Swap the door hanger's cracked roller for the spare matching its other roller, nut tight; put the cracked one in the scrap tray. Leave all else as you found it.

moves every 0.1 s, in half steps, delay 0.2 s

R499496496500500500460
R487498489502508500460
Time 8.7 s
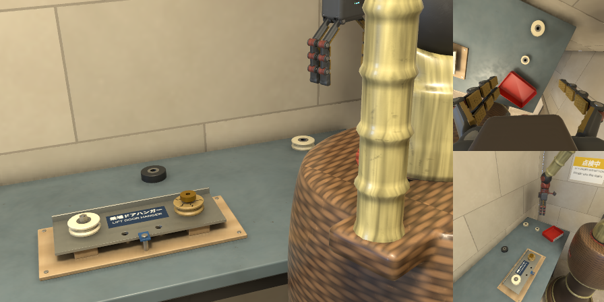C524 R553587540500600499575501566132e556439470

R469502477502518500460
R444508459502534500500
R422512444500546500500
R407514437500554502460
R404516434500556502460
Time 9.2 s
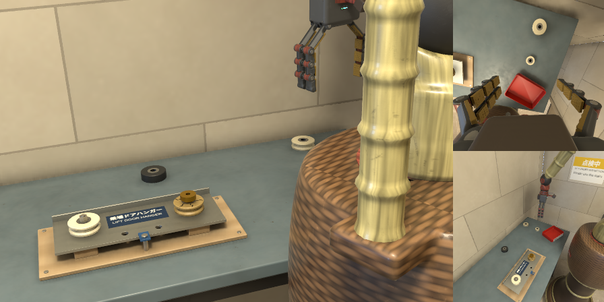C524 R545588535501600500586499551122e553438468

R404516434500558502460
R405514436500558502460
R404516434499558504460
R404516434499558504500
R404516434499558504500
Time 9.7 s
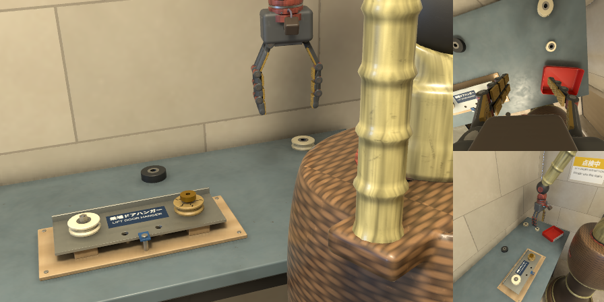C524 R520593518502600501600498503089e542437462

R403514434499558504500
R404516434499558502500
R404516434499558502500
R404516434499558504500
R405516436499558504500
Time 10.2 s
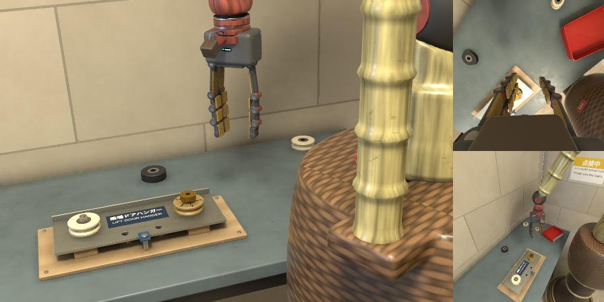C524 R496598502502600501588499452052e529439457

R417528443499560502500
R435544457499562502500
R460552473499556504500
R485546489499542504500
R500530498499524502500
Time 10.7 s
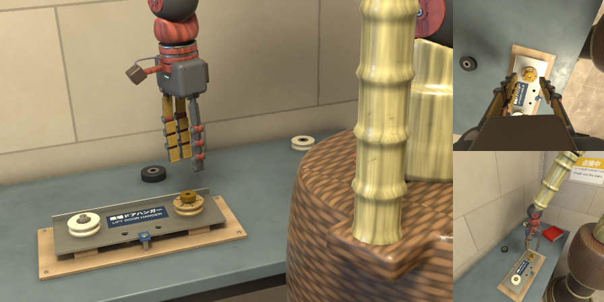C524 R475606488502600501552500414052e514444453

R502512501499510502500
hold
hold
hold
hold
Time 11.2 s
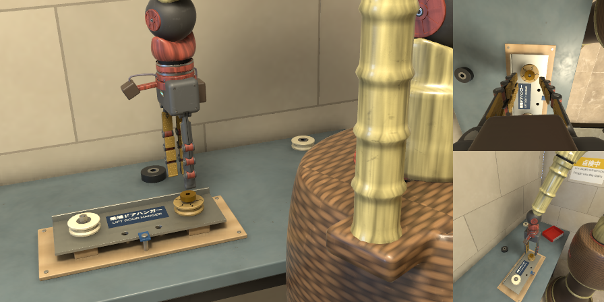C524 R473612487500600500538500407052e509449456

hold
hold
R504496499
R506494499
R506494499
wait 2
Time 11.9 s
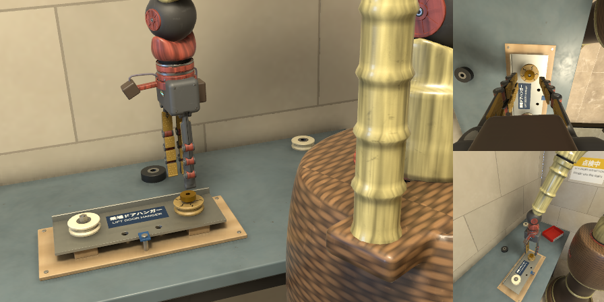C524 R474612487500600500538500408052e510449456

R506516499500490500490
R508534498500478500500
R510542498500474500500
R506532500502478500500
R506518499502488501500
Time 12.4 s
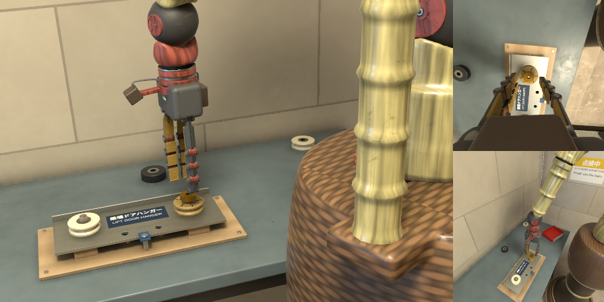C524 R475616487501600500547499412052e507452458

R505506497500494502500
hold
hold
hold
R502498501500500500460
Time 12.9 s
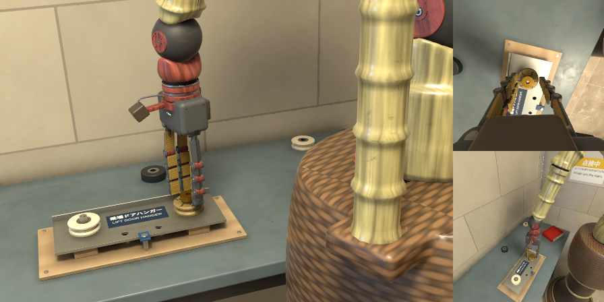C524 R475620486500600500554500416051e506454459

R502498500500500500460
R502498500500500500461
hold
R504496499
hold
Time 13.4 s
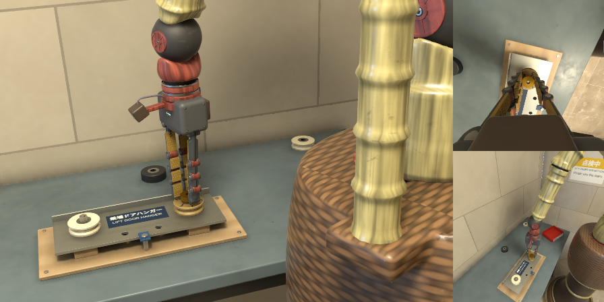C524 R475620487500600500554500416028e506454459

R504496499500496500500
R504496499500476500500
R504496499500450500500
R503496497500420498500
R503496497500398498500
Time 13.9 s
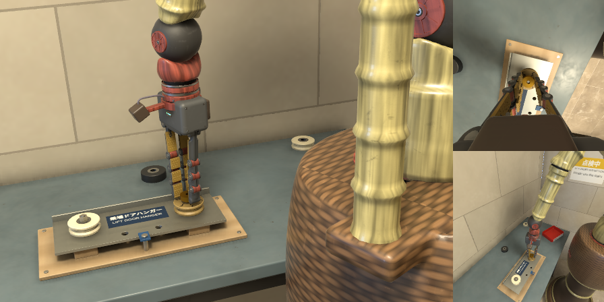C524 R475620487500600500562500422027e506454459

R503496497500388498500
R505496495500386498500
R505496495500386498500
R505496495500386498500
R507498494500388498500
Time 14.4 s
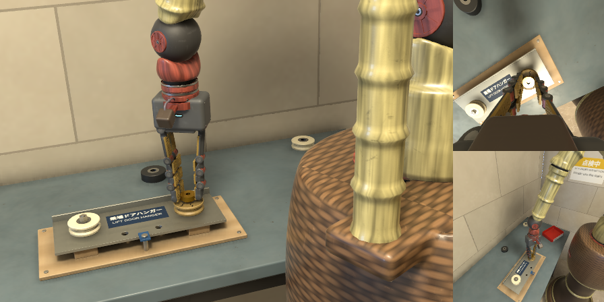C524 R475620487500600501600500490026e506454459

R507498496500388498500
R507498496499388496500
R509498496499388496500
R509498496501386496500
R509498496501386498500
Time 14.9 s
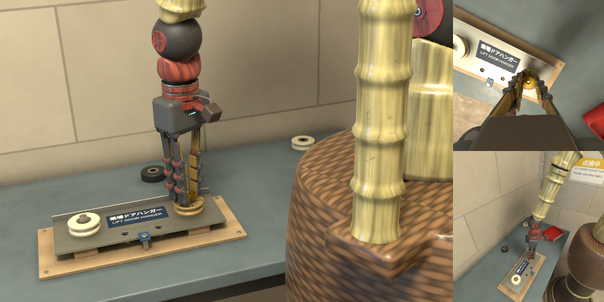C524 R474620487499600500554500584026e506454460

R510498498501388498500
R510498498501388498500
R510498499501388498500
R510498499503386497500
R510498499503386497500
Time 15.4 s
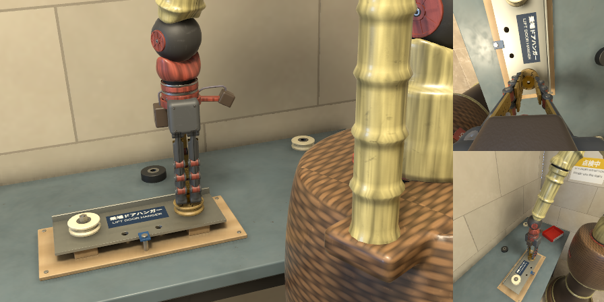C524 R474620487499600500469500595026e506454460

R508498500503388497500
R509498502501388498500
R509498502501388498500
R507498502501388498500
R507498502502392500513
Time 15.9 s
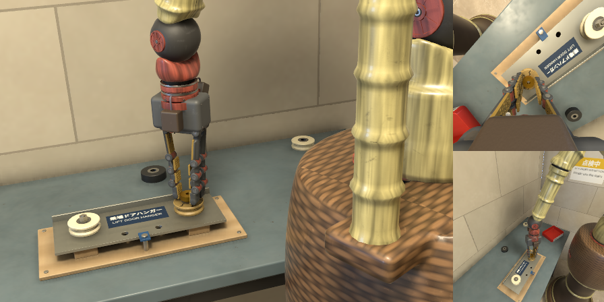C524 R474620486500600500403500526026e506454460

R507498502502414500500
R505496503501444498500
R504496501501472498500
hold
hold
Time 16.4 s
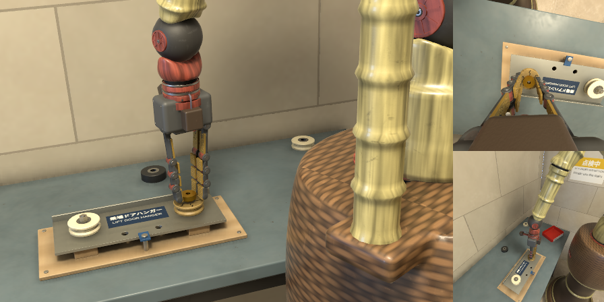C524 R475620487500600500414500448033e506454460

hold
hold
hold
R502498501500526502500
R502498501500554502500
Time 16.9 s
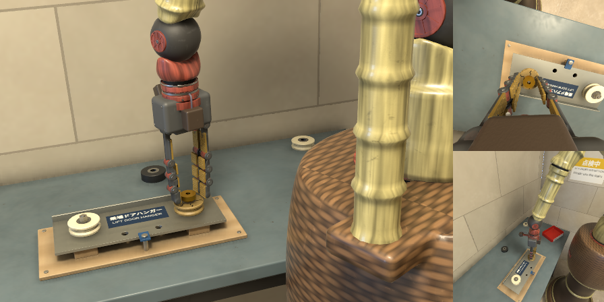C524 R475620486501600500417501445040e506454459

R504496499500584500500
R504496499498602500500
R502496500500612502500
R502498501500616502500
R502498500500616500500
